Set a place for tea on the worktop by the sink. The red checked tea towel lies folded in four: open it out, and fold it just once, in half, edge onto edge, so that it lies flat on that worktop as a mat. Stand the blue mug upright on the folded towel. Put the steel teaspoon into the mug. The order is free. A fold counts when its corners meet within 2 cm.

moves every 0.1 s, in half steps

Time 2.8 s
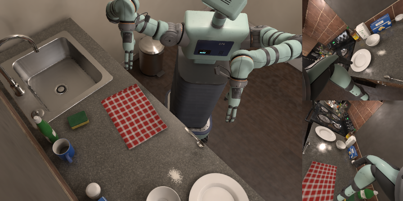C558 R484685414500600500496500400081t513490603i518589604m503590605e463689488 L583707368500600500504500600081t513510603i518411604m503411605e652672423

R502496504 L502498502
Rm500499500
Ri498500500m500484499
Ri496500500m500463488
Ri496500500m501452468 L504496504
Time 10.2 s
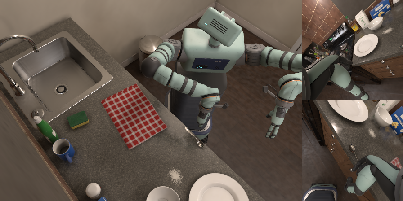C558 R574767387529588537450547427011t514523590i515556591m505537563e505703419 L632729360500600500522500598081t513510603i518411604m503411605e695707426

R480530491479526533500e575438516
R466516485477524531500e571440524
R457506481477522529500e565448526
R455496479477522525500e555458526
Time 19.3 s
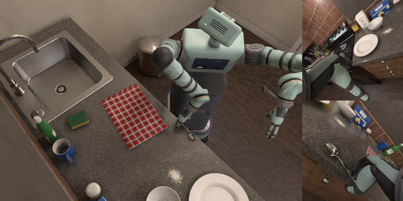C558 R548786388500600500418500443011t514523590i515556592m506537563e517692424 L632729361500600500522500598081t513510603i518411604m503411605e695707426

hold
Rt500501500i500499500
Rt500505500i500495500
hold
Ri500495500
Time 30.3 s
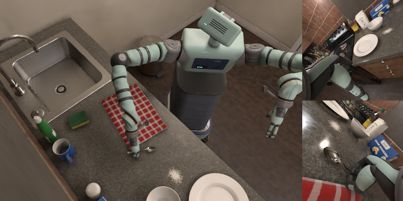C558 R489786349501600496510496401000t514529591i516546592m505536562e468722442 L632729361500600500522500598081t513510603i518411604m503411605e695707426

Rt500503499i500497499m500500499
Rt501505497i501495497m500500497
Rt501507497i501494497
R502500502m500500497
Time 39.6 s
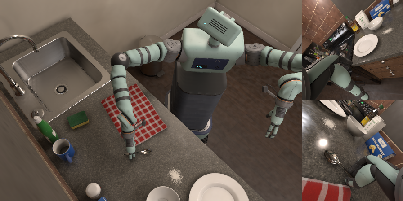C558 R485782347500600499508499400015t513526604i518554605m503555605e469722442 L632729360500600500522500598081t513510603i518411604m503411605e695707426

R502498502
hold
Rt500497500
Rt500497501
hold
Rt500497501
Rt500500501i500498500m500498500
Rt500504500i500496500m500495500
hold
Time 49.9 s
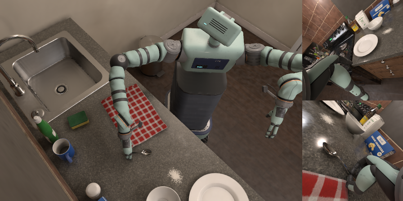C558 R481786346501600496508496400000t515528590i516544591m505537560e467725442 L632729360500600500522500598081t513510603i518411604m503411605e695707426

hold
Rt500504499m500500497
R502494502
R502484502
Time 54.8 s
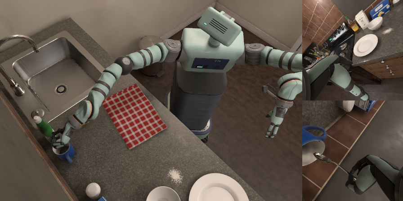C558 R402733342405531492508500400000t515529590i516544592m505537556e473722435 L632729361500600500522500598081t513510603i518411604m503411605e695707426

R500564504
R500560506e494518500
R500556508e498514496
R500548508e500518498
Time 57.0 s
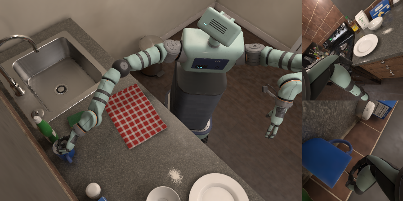C558 R401756344405531492508500400000t514529590i516545592m505537556e470729437 L632729360500600500522500598081t513510603i518411604m503411605e695707426

Rt500497500i500503500
Rt500497500i500504500
Rt500492500i499511500m500500502
Rt499492501i498512500m500500504
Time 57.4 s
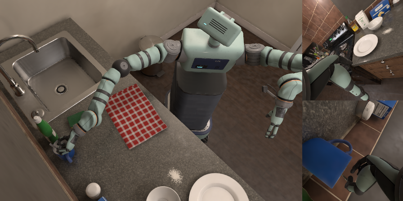C558 R401756344405531492508500400006t514525590i516550592m505537556e470729437 L632729360500600500522500598081t513510603i518411604m503411605e695707426

Rt500495501m500500505
Rt500498500m500500504
Rm500500503
hold
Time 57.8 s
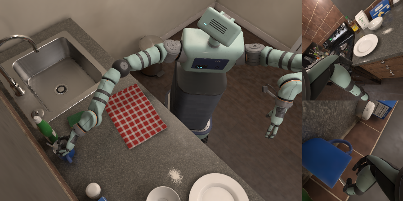C558 R401756344405531492508500400015t514520590i514559592m505536562e470729437 L632729360500600500522500598081t513510603i518411604m503411605e695707426

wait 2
Rt500500501i500501501m500500501
Rt500495507i499507508m500501510
Rt500484513i501518513m499509527
Rt501475513i502524511m498533540
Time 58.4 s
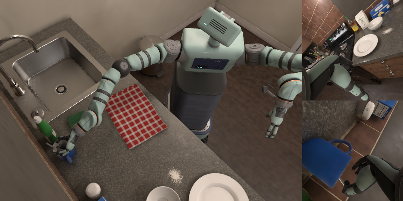C558 R401756344405531492508500400031t514511600i514571603m504539579e470729437 L632729360500600500522500598081t513510603i518411604m503411605e695707426

Rt501474507i504520505m499550533
Rt499483501m500540518
Rt498492498i502506499m500525503
Rm500512499
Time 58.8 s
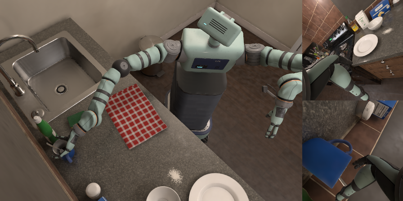C558 R401756344405531492508500400081t514490604i517587605m504583606e470729437 L632729360500600500522500598081t513510603i518411604m503411605e695707426

hold
R512486504m500504500
R528470505
R538458507
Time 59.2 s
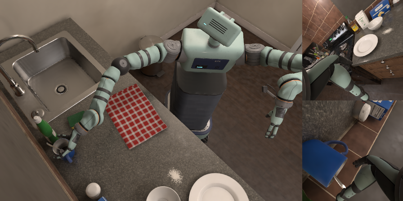C558 R405752344405531492508500400081t513490603i517589604m504590605e469727439 L632729360500600500522500598081t513510603i518411604m503411605e695707426

R544454509
R546454507
R540458505
R528470505
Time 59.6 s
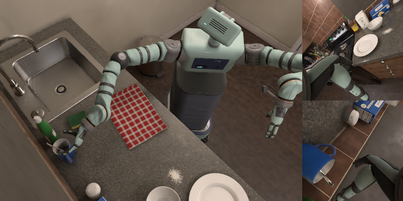C558 R413743345405531492509500400081t513490603i517589604m504590605e468722443 L632729361500600500522500598081t513510603i518411604m503411605e695707426

R514484504
hold
hold
hold
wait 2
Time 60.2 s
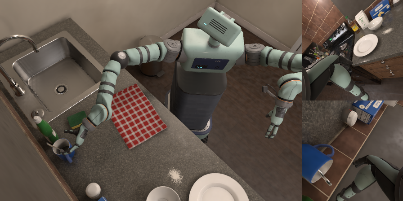C558 R414743345405531492508500400081t513490603i517589604m504590605e468721444 L632729360500600500522500598081t513510603i518411604m503411605e695707426

R504494502502496504500
R510490496504490510500
R520482487509480522500
R529472479513470534500
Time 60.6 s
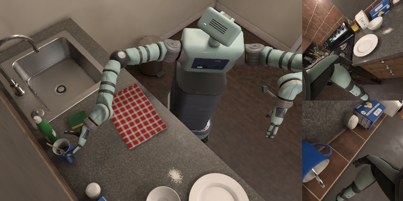C558 R417740342404520482519507402081t513490603i517589604m504590605e467721444 L632729360500600500522500598081t513510603i518411604m503411605e695707426

R543466473517460545500
R561462470522452559500
R579458468522444573500
R601458469523438585500e492504512
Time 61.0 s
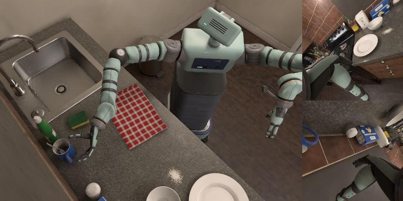C558 R432731333418480447543539419081t513490603i517589604m504590605e466720447 L632729360500600500522500598081t513510603i518411604m503411605e695707426

R623462478523432599500e489508518
R646470490519428611500
R662482507514424622500
R671500529510420630500
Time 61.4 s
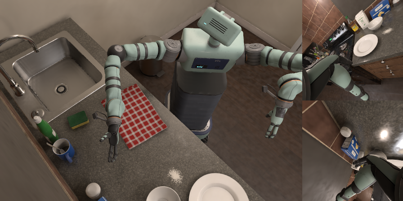C558 R462725330481449416530578446081t513490603i517589604m504590605e464720453 L632729360500600500522500598081t513510603i518411604m503411605e695707426

R672520551504418636500
R660540573496418638500
R639560590492418638500
R609574601490418636500
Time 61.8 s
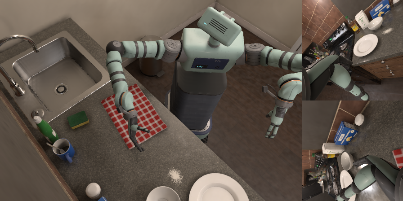C558 R503739348580491440466575444081t513490603i517589604m504590605e461721460 L632729360500600500522500598081t513510603i518411604m503411605e695707426

R575582606488418632500
R541582601488422626500
R511574592490428618500
R488562580491436610500
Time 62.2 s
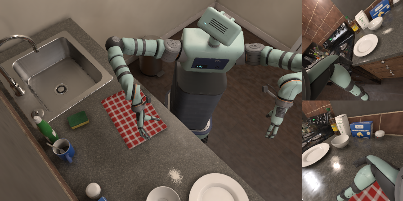C558 R509759370572567484456528415081t513490603i517589604m504590605e460720466 L632729360500600500522500598081t513510603i518411604m503411605e695707426

R472546567493444600500
R464530555495452588500
R463518543496460574500
R465508533498470562500
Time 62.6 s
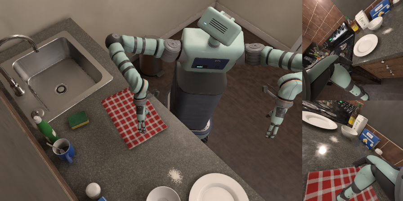C558 R500767381521598497478502403081t513490603i517589604m504590605e459720471 L632729360500600500522500598081t513510603i518411604m503411605e695707426

R471502523499478548500
R480498515501486532500
R490496510501492518500
hold
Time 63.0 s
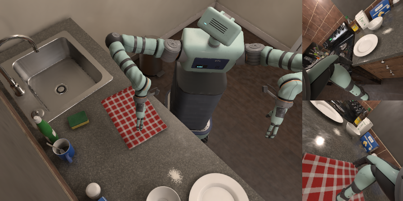C558 R495767384500600498487498401081t513490603i517589604m504590605e459720473 L632729360500600500522500598081t513510603i518411604m503411605e695707426

R500496502500500502500
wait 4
R500498502
hold
R500498502
hold
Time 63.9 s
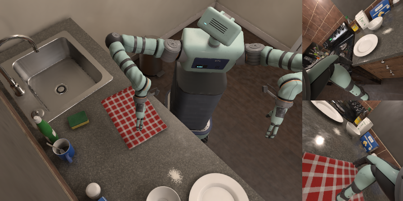C558 R495767384500600498487498401081t513490603i517589604m504590605e459720472 L632729360500600500522500598081t513510603i518411604m503411605e695707426

hold
R496520508
R492546512
R492550512
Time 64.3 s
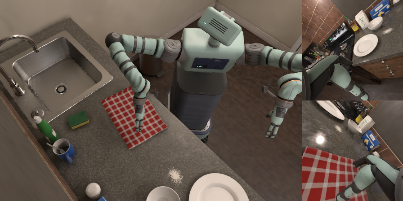C558 R494774385500600498487498401081t513490603i517589604m504590605e459721473 L632729360500600500522500598081t513510603i518411604m503411605e695707426

R494544510
R496534506
R500524504
R502512504
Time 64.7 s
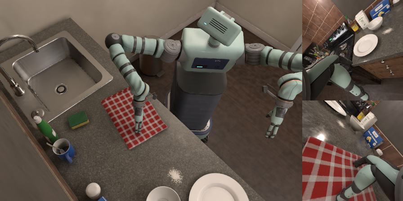C558 R493782386500600498487498401081t513490603i517589604m504590605e459722474 L632729360500600500522500598081t513510603i518411604m503411605e695707426

hold
hold
R504498500
R514498494500498500500
R528500485500496500500
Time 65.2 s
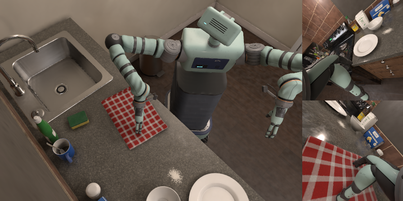C558 R494782386500600498488498401081t512489603i517589604m503590605e459722472 L632729361500600500522500598081t513510603i518411604m503411605e695707426

R543500477500494500500
R553500470500492500500t501500500
R557500468500490500500
R557500466500490498500
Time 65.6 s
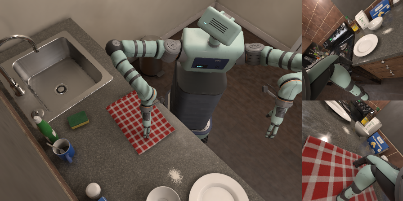C558 R503782380500600498492498400081t512489603i517589604m503589605e460722461 L632729361500600500522500598081t513510603i518411604m503411605e694707426

R557500468500492498500
R559500468500492500500t502501500
R559500468500490500500
R557500466500490500500t502502500
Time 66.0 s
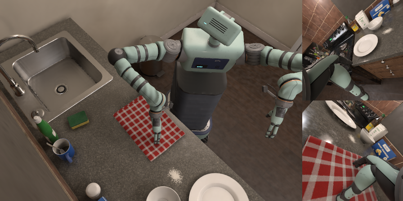C558 R517782372500600498500498400081t513489603i517589604m503589605e465723448 L632729361500600500522500598081t513510603i518411604m503411605e695707426

R557500466500492500500m501501500
R559500468500492498500t501503500
R559500468500492498500t501503500
R557500468500490500500t501504501
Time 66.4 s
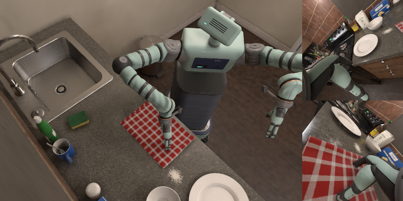C558 R528782365500600498505498400081t513491603i517589604m503590605e471725436 L632729361500600500522500598081t513510603i518411604m503411605e695707426

R557500468500490500500m502500501
R557500466500492500500m502499501
R557500466500492500500
R557500468500490498500
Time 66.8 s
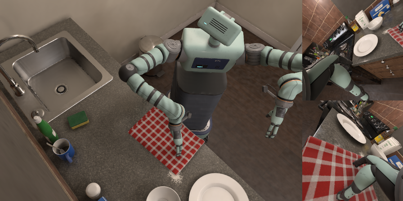C558 R541782356500600498513498401081t513493603i517589604m504590605e480726426 L632729361500600500522500598081t513510603i518411604m503411605e695707426

R553502472500492498500t501501500
R545502475500494500500m500499500
R537500479500494500500
R528500485500494500500
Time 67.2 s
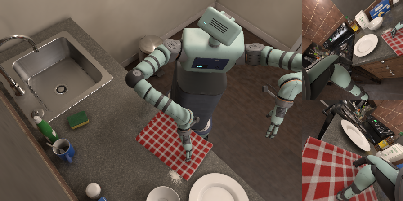C558 R551782351500600498518498402081t513493603i517589604m504590605e488727419 L632729361500600500522500598081t513510603i518411604m503411605e695707426

R514502494
hold
R500500502
hold
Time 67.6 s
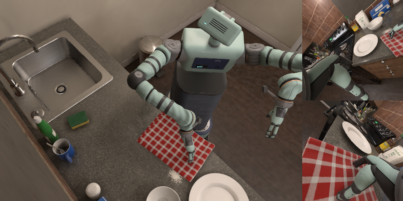C558 R553782349500600498519498402081t514493603i517589604m504590605e489727418 L632729361500600500522500598081t513510603i518411604m503411605e695707426

hold
hold
hold
hold
Rt500501500
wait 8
Rm500500501
hold
hold
hold
hold
hold
hold
hold
Rm501500500
hold
hold
hold
hold
R496484506t500505503i500498501m501498500 L486502506498510500500t500499501i500501501m500502500
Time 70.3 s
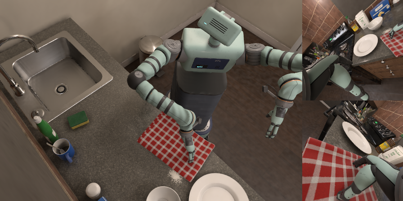C558 R553781350500600498519498402081t513493603i517589604m504590606e489727418 L632729361500600500523500597081t513510603i518411604m503411605e695707426

R492464508t499514502i500493501m500493499 L472508513498520500500t500493501i500507501m500507500
R486448512t499516501i500488501m500488499 L461514517498526500500t500489501i500512501m500512500
R481440519500502500500t500510500i500488501m499489500 L453514521496532500500t500486501i500511500m500512500
R473450521500512500500t500506499i500489500m500487500 L451514522496534500500t500487500m500512500
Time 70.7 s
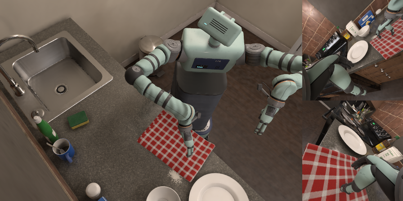C558 R550771352500600498517498402057t513508605i517577606m504578605e487722421 L623733364500600497543502590062t513498605i518424606m503422605e694709424

R467462521500524500500i500489500m500488501 L453514519498532500500t500488500i500507499m500512500
R463474523500532500500t500503500i500490500m500488500 L455514517498532500500t500489500i500511500m500512500
R459482523500536500500t500504500i500496500m500495500 L457512517496532500500t500494500m500505500
R455484523500538500500i500496500m500496500 L457512517496530500500t500496500i500505500m500504500
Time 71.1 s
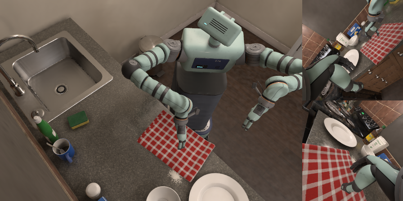C558 R542766356501600498496498400044t513511605i517567606m504567605e483717426 L614736367500600495562504579041t513488605i518433606m503434605e692712420

R453486525502538500500t500503500m500498500 L457510519498530502500t500497500i500502500
R455486527502538500500t501513498i500489498m500494499 L457510519498532502500t501484497i500509498m500507498
R455486527500538500500t500501500i500499500m500499500 L457512517496530500500t500497500i500503500m500502500
R455486525500538502500 L457512517496530500500t500502500i500499500m500499500
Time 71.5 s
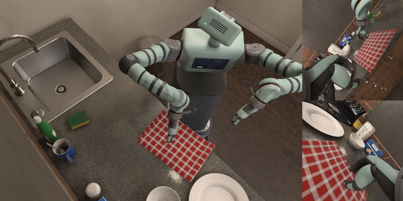C558 R531763363501600498464498407032t513518604i517561605m504563605e480714431 L602739371498600493580506560028t513479604i518439605m504438605e688715416

R455486525502538500500 L457512519498532500500m500497501
R457486523500536500500 L457512519498532500500i500497500
R455488525500536502500t500499500 L457512517496530500500
R455490525502538502500 L457514517496530500500
